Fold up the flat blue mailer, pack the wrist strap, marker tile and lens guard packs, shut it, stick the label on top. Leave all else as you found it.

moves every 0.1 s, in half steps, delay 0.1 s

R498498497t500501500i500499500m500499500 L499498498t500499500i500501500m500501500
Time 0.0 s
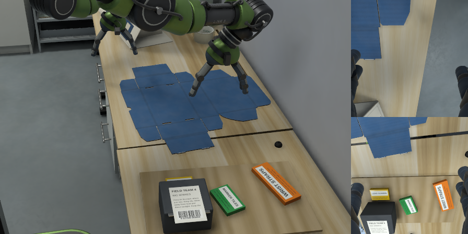C537 R533682517500600500598500522126t500425646i512574647m488574647e483600472 L447711621500600500402500478126t500575645i512426647m488426647e414636556

R486512505501500494500t500509500i500491500m500491500 L509498491502506499500t500495500i500505500m500505500
R467534519500500486500t500512500i500488500m500488500 L527498483503516498500t500495500i500505500m500505500
R429566531496498476500t500511499i500489499m500489499 L556502465504532495500t500498500i500501500m500501500
R388596535491494470500t500510499i500490499m500490499 L585506447505548494500t500491503i500507502m500507502
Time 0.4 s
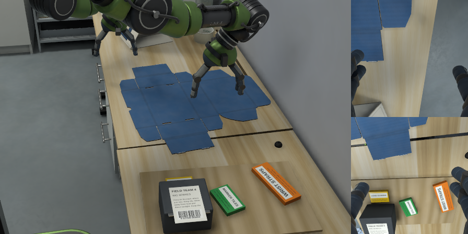C537 R531684519503600500597497522111t500435646i512563647m488563647e481602471 L449711620501600501402501482123t500570646i512431647m488431647e414636556

R355612531487492465500t500511500i500489500m500489500 L603510430505558494500t500498500i500501500m500501500
R341616524490492461500t500512500i500488500m500488500 L614512419507564493500t500491502i500508502m500508502
R338610514494492457500t500512500i500488500m500488500 L615514409505568494500t500484502i500512502m500512502
R337600502499494457500t500512500i500488500m500488500 L613512401504570492500t500504499i500498499m500498499
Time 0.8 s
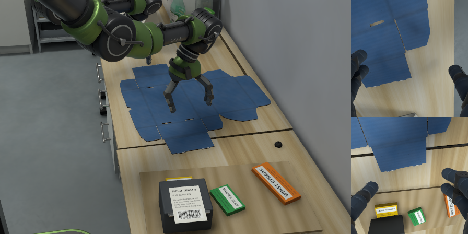C537 R511701524522597494595481526084t500449645i512550647m488550647e463618470 L465713610504600503401504511110t500563647i512436648m488436648e416637551

R340578488504494458500t500512500i500488500m500488500 L609512394504570492500
R342550474507494458500t500512500i500488500m500488500 L604512387504570492500t500511497
R348526458511492460500t500512500i500488500m500488500 L598510382504570492500
R354510446515492462500t500512500i500488500m500488500 L591510375504570492500
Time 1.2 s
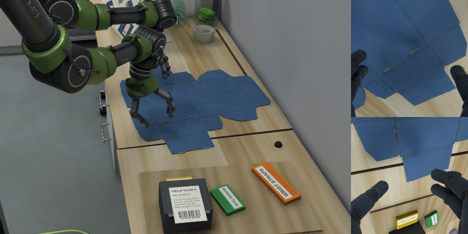C537 R487713523543590496587460529056t500463646i512536647m488536647e441632459 L482715594508600503412506547118t500568646i512433647m488433647e418637545

R362504436519492465500t500505500i500496500m500496500 L583510368504570492500
R369502426523492467500t500509498i500493499m500493499 L576510365504570495500
R381502418524490468500t500504500i500496500m500496500 L570510360504570495500
R391502411528490470500t500504500i500495500m500495500 L562508356504572495500
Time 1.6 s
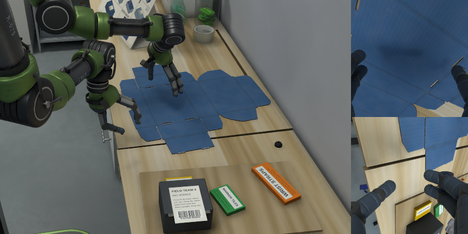C537 R467713514559580506576441528036t500474645i512527646m488527646e425640438 L495717575512599502435507575119t500569646i512433647m488433647e419638540

R407500416527490476500t500507499i500494499m500494499 L549506365503566493500
R425500428526492482500t500519493i500485496m500485496 L536504384503556493500
R447498449519494489500t500504499i500496499m500496499 L522502416501538494500
Rt500493502i500504501m500504501 L510502451500522497500
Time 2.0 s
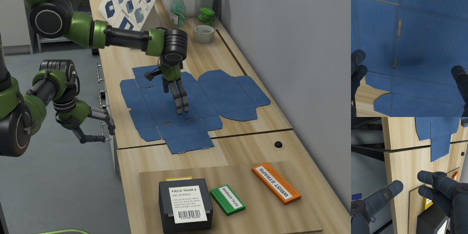C537 R453713502569570519566429522013t500486642i512516644m488516644e420640414 L503718555515599499464506593119t500569646i512433647m488433647e418638535

hold
R495500496
Ri500502501m500502501
hold
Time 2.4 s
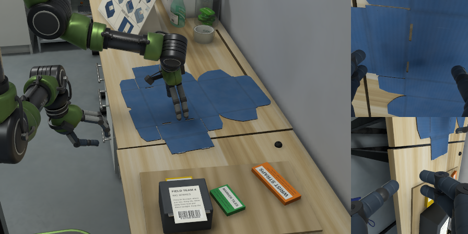C537 R450713500569568523565427521029t500476645i512522646m488522646e421639408 L504718551515599498470506595119t500569646i512433647m488433647e417638533

hold
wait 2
R496500498 L497496500
hold
hold
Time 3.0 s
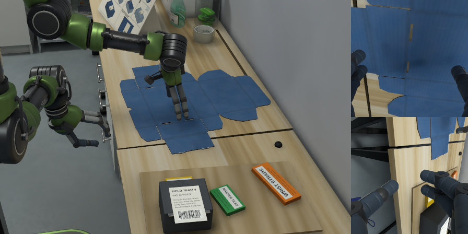C537 R450713500569568523565427521030t500476645i512523647m488523647e421639408 L504718551516599498470507595119t500569646i512433647m488433647e417638533

hold
hold
B500504500
B500514500
B500528500
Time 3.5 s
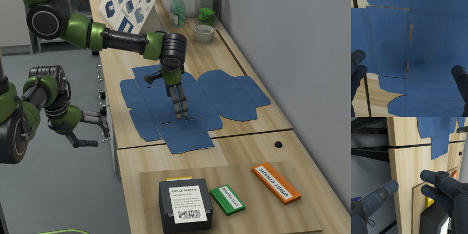C537 R450713500569568523565427521030t500476645i512523647m488523647e421639408 L503718551515599498470506595119t500569646i512433647m488433647e417638534

R497500507499500498500 B501541500
B501552501
B501559501
B500562500
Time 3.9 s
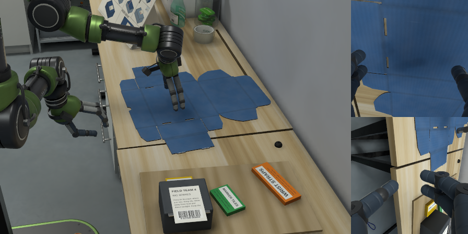C537 R447713514570568523565427521030t500476645i512523647m488523647e418639424 L500718565515599498470506595119t500569646i512433647m488433647e414638549

B501560500
R498498494 B501555500
B501547501
B500536500
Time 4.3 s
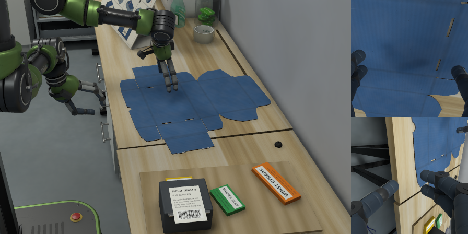C537 R441713540570568522565427521030t500476645i512523647m488523647e412639448 L495718591516599498470507595119t500569646i512433647m488433647e408638573

B500523500
hold
hold
hold
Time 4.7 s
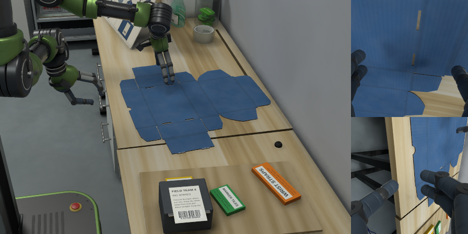C537 R439713551570568522565427521030t500476645i512523647m488523647e410639458 L492718602516599498470507595119t500569645i512433647m488433647e406638584

hold
hold
hold
hold
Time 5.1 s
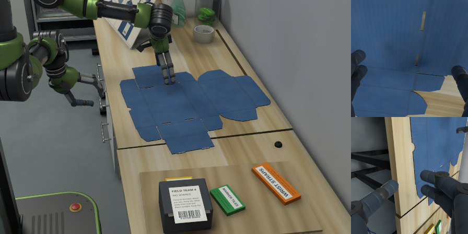C537 R439713549570568523565427521030t500476645i512523647m488523647e410639458 L493718600515599498470506595119t500569646i512433647m488433647e406638583

hold
hold
hold
R499502498 L499520496503500505500
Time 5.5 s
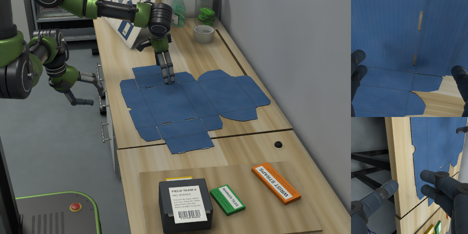C537 R439713550570568523565427521030t500476645i512523647m488523647e410639458 L493718601516599498470507595119t500569646i512433647m488433647e406638583

R500504500 L501542494506500513500
R500506500 L503560493508498519500
R503508500 L503566493509498520500
R504510499 L501556494
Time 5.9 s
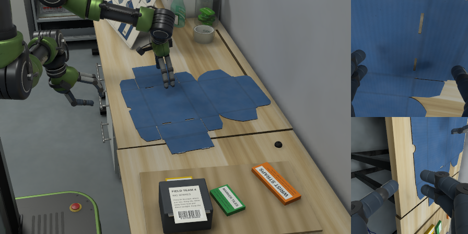C537 R439714550570568523565427521030t500476645i512523647m488523647e410639458 L493723600511599500469503595119t500569645i512433647m488433647e411637583

R503512498 L499542496
R502512499 L498532497502500503500
R502512499 L496526498
R502512499 L489518495500502500500
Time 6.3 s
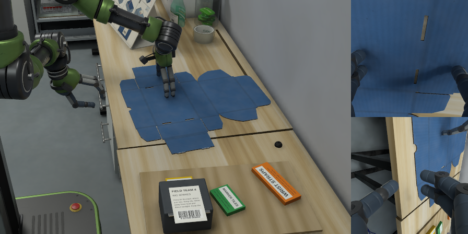C537 R440716550570568523565427521030t500476645i512523647m488523647e410639458 L493731600505600504468498595119t500569646i512433647m488433647e420634582

R503512500 L481514491
R504512499 L468514483503504500500
R504512499 L455512478504506502500
R503512498 L447510474504510502500
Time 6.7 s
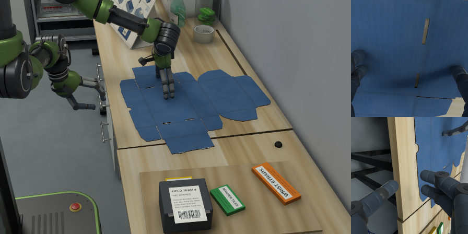C537 R441717550570568523565427521030t500476645i512523647m488523647e410639459 L492732599506600502469500595120t500569645i512430646m488432647e419634582

R502512499 L440510471505510504500
R502510499 L439508472505510504500i500505502
R503510500 L442508473505510504500
R504510499 L447510476504510502500i500506502
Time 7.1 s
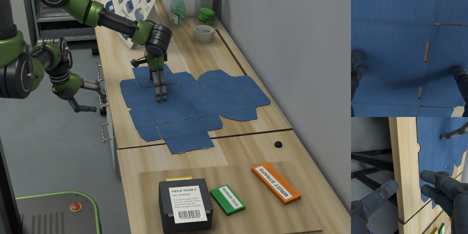C537 R441719549570568523565427521030t500476645i512523647m488523647e410639460 L486732595506600502473500596123t500569645i512428645m488431646e410637581

R504512499 L457510481i500507502
R502510499 L466514487i500508503
R500508500 L477518492i500509503m500502501
R500504500 L482520495i500509503
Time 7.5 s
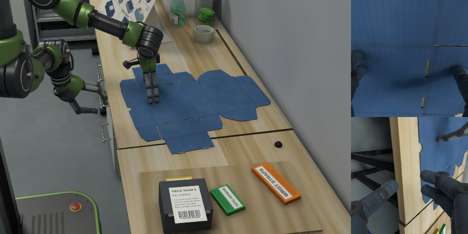C537 R442721549570568522565427521030t500476645i512523647m488523647e410639460 L480732592506600501476500597123t500570645i512429645m488431646e404639581

Li500510503
Lt500498501
Li500510503
Li500511504m500501500
Lt500497502
Lt500496502i500511504
Li500512504
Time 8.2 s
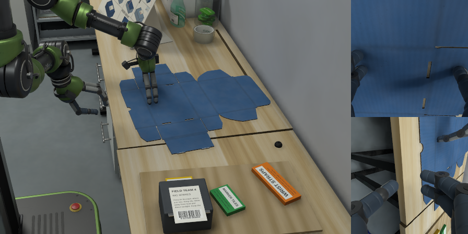C537 R442722549570568523565427521030t500476645i512523647m488523647e410639461 L480732591506600500476501597123t500571645i512430646m488433647e403639581

Lm500499500
R501500502 Lt500495501i500513504
hold
Li500508503m500503501
Lt500492503i500509503m500506502
Lt500489503i500511503m500508502
Lt500491503i500510503m500507502
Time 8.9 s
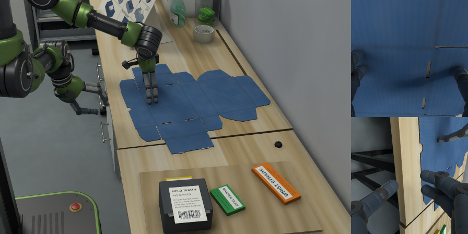C537 R442722550570568523565427521030t500476645i512523647m488523647e409639461 L480732591506600501476501597122t500570645i512429646m488432647e403639581

Lt500490503
R498498501 L486520500t500491502
Re499508496 Lt500492502i500509502m500506501e499508498
Re500516493 L486518500e493520497
R500498500e499528488 Lt500493502e487532499
Re500536486 Lt500495501i500507502m500504501e483542500
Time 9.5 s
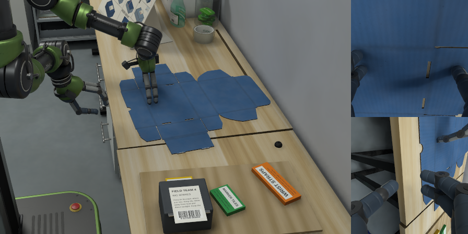C537 R442722550570568523565427521030t500476645i512523647m488523647e409640460 L480732591506600501476500597121t500569646i512429645m488432647e403640581

Re498544484 Lt500496501i500506502m500503501e480550499
Re500548486 Lt500497501i500505502m500502501e480554499
Re500550486 Le481556501
Re499550488 L487518499t500498501m500501501e483554500
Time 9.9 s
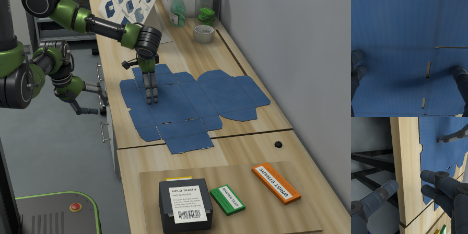C537 R442722550570568523565427521030t500476645i512523647m488523647e409646458 L480732591506600501476500597121t500569645i512429645m488432646e400647581

Re499546488 Li500504502e486550500
R500500500e500538493 L487520499t500499500e490542500
R500502500e499528496 Lm500501500e493530500
hold
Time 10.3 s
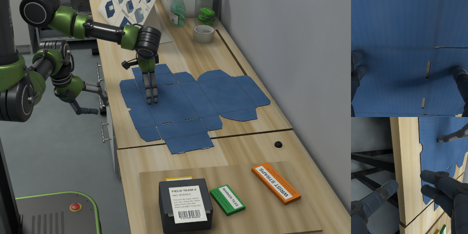C537 R442722550570568523565427521030t500476645i512523647m488523647e409653457 L480732592506600501476500597121t500569645i512429646m488432647e397654582

hold
R498500501
hold
hold
R507500503500498500500 L487504499
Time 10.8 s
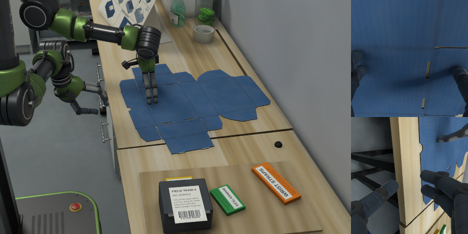C537 R442722550570568523565427521030t500476645i512523647m488523647e409655456 L480732592506600501476501597121t500569645i512429645m488432646e397657582

R515500504 L491490501
R527502508500496500500 L514480510507498503500
R537502511500494500500 L546476524506492501500i500504501
R542502512500494500500 L575480540503486500500t500501500i500502500m500499500
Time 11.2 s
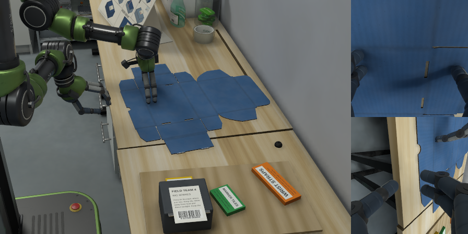C537 R445722550569568523565427522030t500476645i512523647m488523647e409655457 L480731592505600502476499597119t500568645i512431647m488433647e397657582

R547502511500494500500 L586494549501484502500m500499500
R550502511500494500500 L569506542
R550502511500492500500 L541516527
R548502513500492500500 L516520513
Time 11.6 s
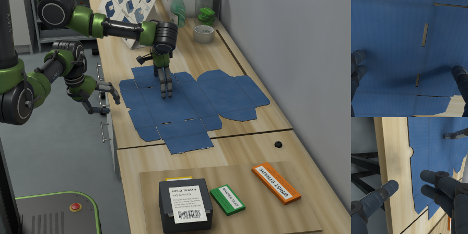C537 R452722552568568526564427524030t500476645i512523647m488523647e407656459 L492730599504600503469498595120t500569645i512433646m488432646e410654582

R544500511500492500500 L502522503
R537500511 L498522501
R532502507499496498500 L497528500
R522502507 Li500501501
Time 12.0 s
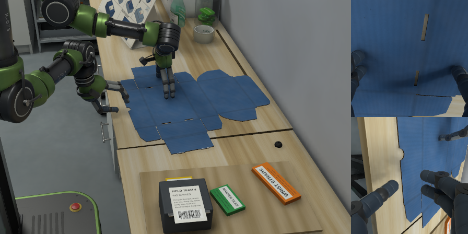C537 R459722554567568528563427526030t500476645i512523647m488523647e406656462 L493732600504600502469499595121t500569645i512431645m488431646e413653582

Li500501502
L498524497m500501500
Li500502502
L496524498507498500500i500502502
Lt500499501
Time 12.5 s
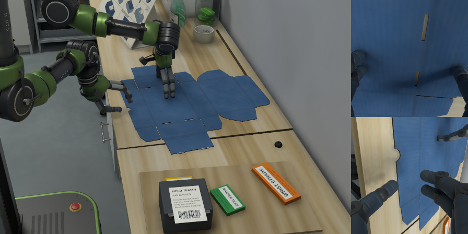C537 R461722555567568529562427527030t500476645i512523647m488523647e406656464 L493732600505600500469501595121t500570645i512431646m488432646e413653583

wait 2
Lt500498501
Li500502502
R504502499
R506502501
L498526497
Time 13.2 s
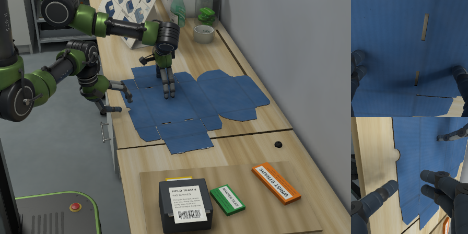C537 R461722555567568529562427527030t500476645i512523647m488523647e406656464 L493732600505600500469501595121t500570646i512432647m488432646e413653583

hold
hold
hold
R506510501 Lt500497500
R510518503501500502500
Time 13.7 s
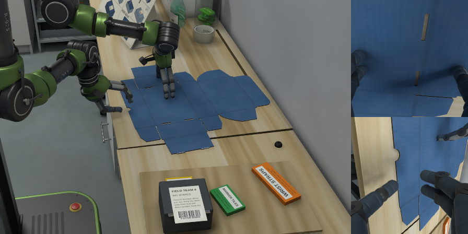C537 R461723555567568529562427527030t500476645i512523647m488523647e406656464 L493732600505600500469501595121t500570646i512432647m488432646e413653583

R515524504
R516528506 Lt500497501
R521526505
R526524509
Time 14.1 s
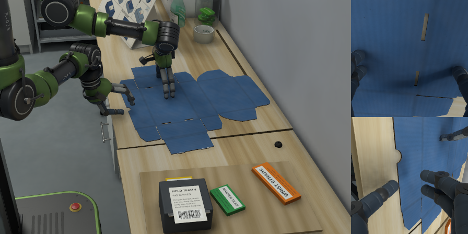C537 R463726555567568529563427527030t500476645i512523647m488523647e407657465 L493732600505600500469502595121t500570645i512431647m488432646e413653583

R535518512
R541510513 Lt500497502i500503501
R534502510
R522498507 Lt500496502
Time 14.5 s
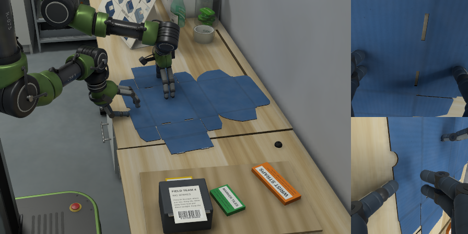C537 R467728557567568529563427527030t500476645i512523647m488523647e408657469 L493732600505600500469501595121t500570645i512432646m488432646e413653583

R513496505
R511494505 Li500503502
R511490505t500503501
R511484505
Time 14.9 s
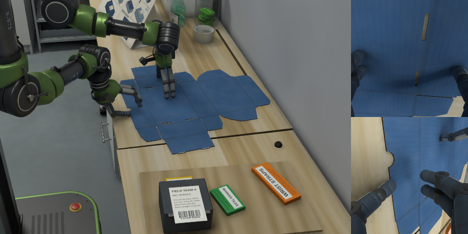C537 R468728557567569529563428527034t500472646i512523647m488523647e408657470 L493732600505600501469501595121t500570646i512431646m488432646e413653583

R511478505t500506500 Lt500495501
R513472505t500508499 Li500504502
R517464507t500510498
R523460508t500511498
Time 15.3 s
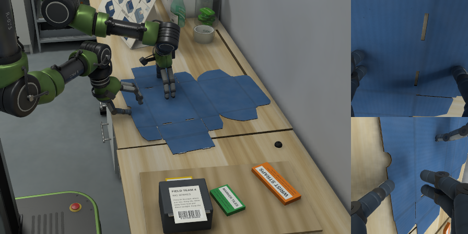C537 R469725557566569528564428527036t500470647i512523647m488523647e408657470 L493732600506600501468501595121t500569645i512431646m488432646e413653583

R528458512t500511497
R529462509t500500499 Li500506502
R531464510t500496500 Li500506503
R531468510t500496501
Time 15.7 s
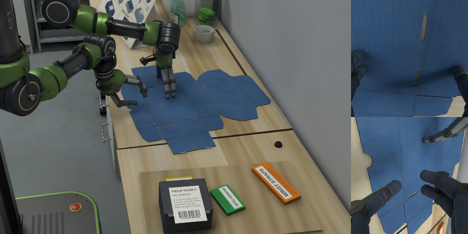C537 R473718559567568529563427527027t500479645i512523647m488523647e408657471 L494732600505600501468501595121t500569645i512430646m488432646e413653583

R513470505 Lt500496502i500507503
R490478497
R462504488
R446536482
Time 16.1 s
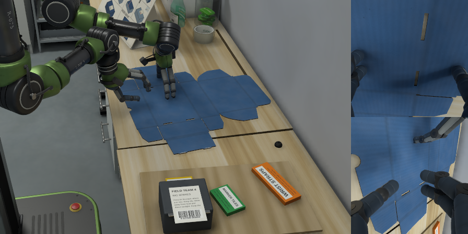C537 R474714559567568529563427527030t500476645i512523647m488523647e409657472 L494732600505600501468501595121t500569646i512431646m488432646e413653583

R446566482 Li500508503
R454580483
R470566489
hold
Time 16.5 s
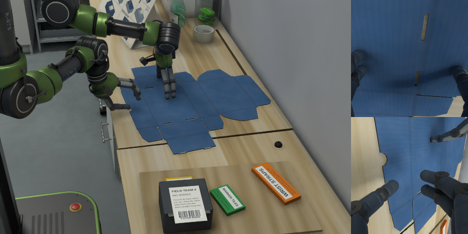C537 R467723557567568529563427527030t500476645i512523647m488523647e407657468 L494732600506600501468501595121t500569646i512431646m488432646e413653583

Li500508503
Li500509503
Lt500495501
hold
R502504499500498500500
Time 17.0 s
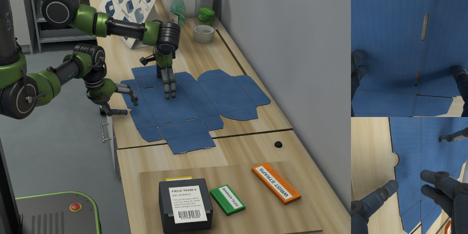C537 R465726556567568529563427527030t500476645i512523647m488523647e407657467 L494732600506600501468501595121t500569646i512431646m488432646e413653583

R503512498 Li500510503
R507520495
R508518497500498500500
R510512500
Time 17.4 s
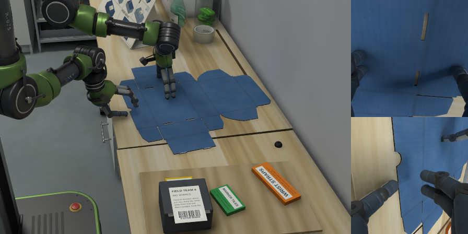C537 R465728556567568529562427527030t500476645i512523647m488523647e407657467 L494732600506600501468501595121t500569645i512431646m488432646e413653583

R513506505
R519504506t500499500 Li500511503
R523502508
R523502508
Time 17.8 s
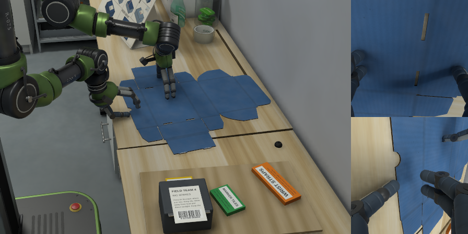C537 R467729556567568530562427528028t500478645i512523647m488523647e407657468 L494732600506600501468501595121t500570645i512431646m488432646e413653583

R519498506t500497501
R513494505 Lt500494502
R512492504t500498501 Li500512503
R512490504 Li500512504
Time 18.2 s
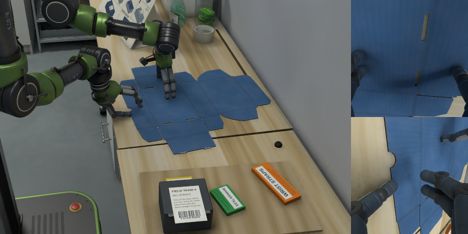C537 R469728557566569530563427528032t500474646i512523647m488523647e408657469 L494732600506600501468501595121t500570645i512431646m488432646e413653583

R510486503t500501500
R510482503t500503500
Rt500505499 Li500513504
R507488503t500507499
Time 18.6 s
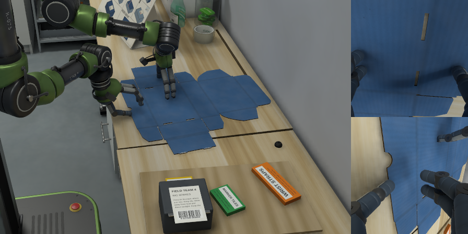C537 R469726557566569530563427528036t500470647i512523647m488523647e408657469 L494732600506600501468501595121t500569645i512431646m488432646e413653583

R507494503t500508499
Rt500509499
Rt500510498 Li500514504
Rt500511498 Lt500494502
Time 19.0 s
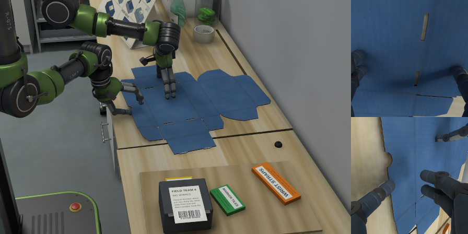C537 R469725557566569530563427528035t500471647i512523647m488523647e408657469 L494732600506600501468501595121t500569645i512431646m488432646e413653583

hold
Rt500511497
Rt500511497 Li500515504
R509494506t500511497
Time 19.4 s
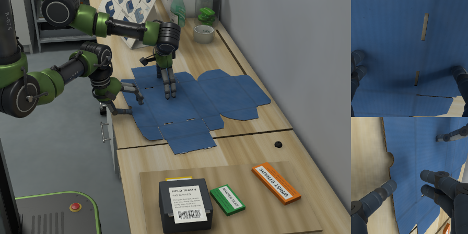C537 R469725557566569529563428528032t500474646i512523647m488523647e408657469 L494732600506600501468501595121t500569645i512431646m488432646e414653583

R513486505
R519474506t500510497
R526464509 Lt500493502
R530460511t500504499 Li500516504
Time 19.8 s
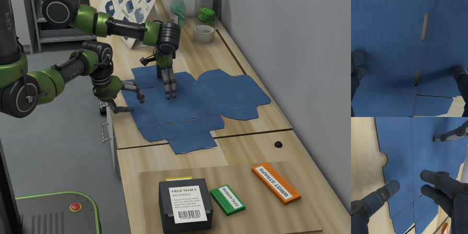C537 R471723557566569530563427528025t500481644i512523647m488523647e408657469 L494732600506600501467501595121t500569645i512431646m488432646e414653583

R532458511t500495502
R536460513500498500500t500493502
R543464516 Lt500493503i500516505
R549474517498494501500
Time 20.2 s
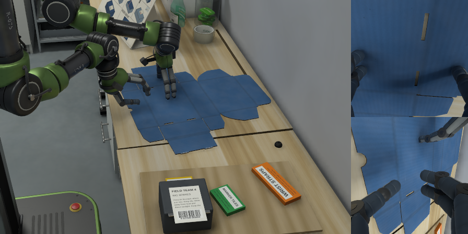C537 R476717559566568530562427528028t500478645i512523647m488523647e408657471 L494732600506600501467501595121t500569645i512431646m488432646e414653583

R554488518497486502500 Li500517505
R558504516495472506500 Lt500493502
R562512515491456511500
R564516514489444512500
